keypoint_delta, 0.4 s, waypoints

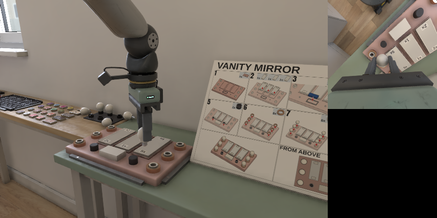R -51 237 558, 0 100 0, -36 0 93, 33. Base. Camera 1061, 0 30 95, 100 1 0

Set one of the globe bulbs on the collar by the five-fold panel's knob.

R521521464509500509492501488 B500500500
